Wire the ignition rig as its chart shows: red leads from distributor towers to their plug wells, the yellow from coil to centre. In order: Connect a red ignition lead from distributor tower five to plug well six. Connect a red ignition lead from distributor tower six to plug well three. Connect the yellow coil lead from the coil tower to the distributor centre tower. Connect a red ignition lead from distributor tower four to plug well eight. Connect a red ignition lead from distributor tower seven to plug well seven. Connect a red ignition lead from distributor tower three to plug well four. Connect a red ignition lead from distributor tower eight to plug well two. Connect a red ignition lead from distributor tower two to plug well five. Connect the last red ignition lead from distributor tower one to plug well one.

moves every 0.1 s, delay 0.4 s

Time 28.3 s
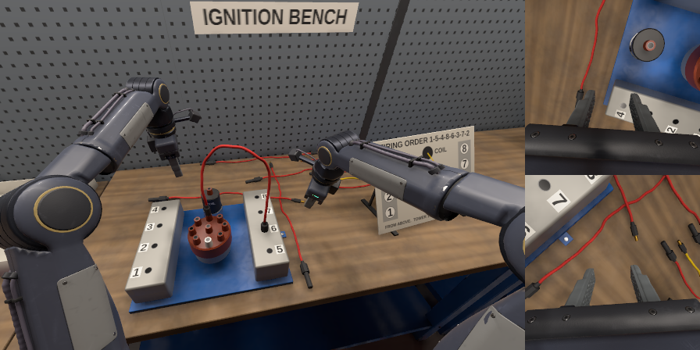C537 R539614372494593537542469585049e576546281 L438597385502599513537511408048e431557301

R508504508497494490500 L490508503498503509500
R509505511496492486500 L485512505497504511500
R508506514496490484500 L482514507496505512500
R506506516496490483500 L481515509496505513500
R506506518495490483500 L481515510496505513500
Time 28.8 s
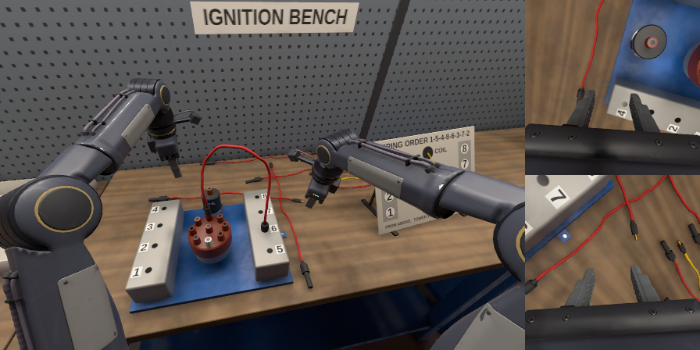C537 R539614373496593536538468587049e576546282 L437598385499599512535512407048e431557301

R505506519495490483500 L481515510496504513500
R503506521495490483500 L481515510496504513500
R501505524496490483500 L480515511496504512500
R499505528495490483500 L479516513496505512500
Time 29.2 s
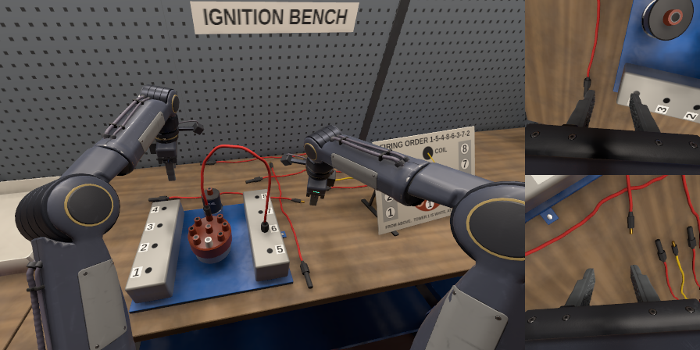C537 R543617379512594531520467592049e571549291 L430604388483598507527512404048e434560307

R497505532495491483500 L477517514496504512500
R496506536495491483500 L478519514496504512500
R495507538495490483500 L477520514496504512500
R493509537494490483500 L479520514496504512500
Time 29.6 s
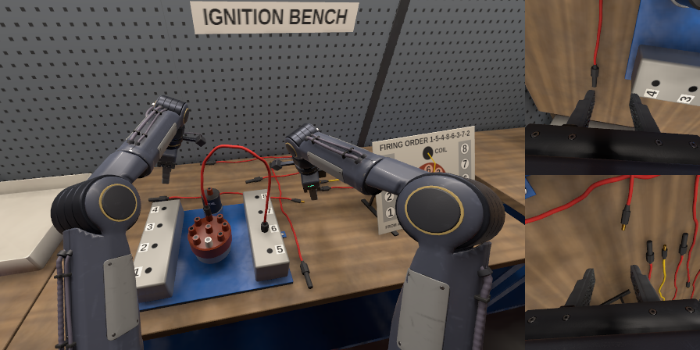C537 R544620388531591527498472596049e562555303 L422611393466594503519510402048e437566313

R493512533495491484500 L481521513496503512500
R495517525495492485500 L485524509496503511500
R496520519495493486500 L488527506496503509500
R498519510497495490500 L493523502498502506500
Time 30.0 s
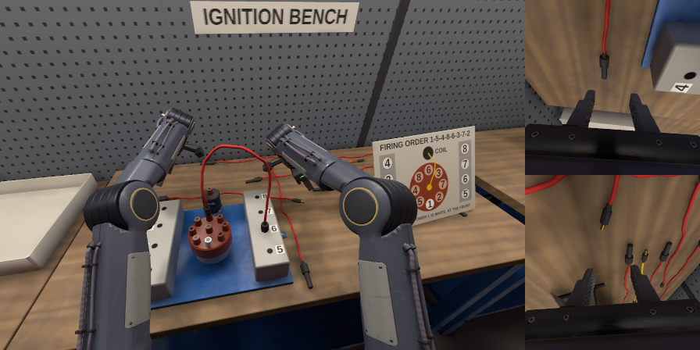C537 R542622403549584525479483596049e548569317 L413619399451587499512506401048e440575321

R499516504499497495500 L498518500499501503500
R502508499 L500507499
L501501499500500501500
hold
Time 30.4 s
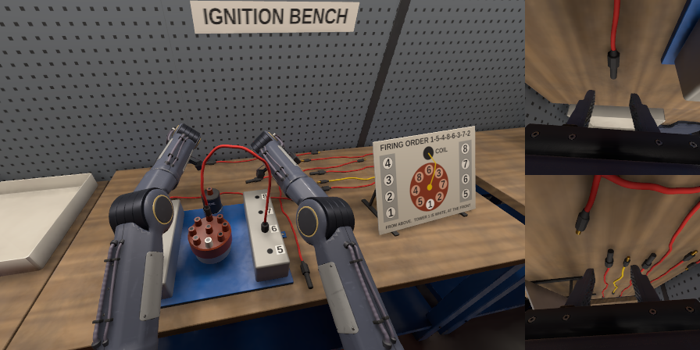C537 R539630415564573525465499594049e531593327 L405630404437578496506500400048e443585327

R501499499500500500500 L501499498
hold
hold
hold
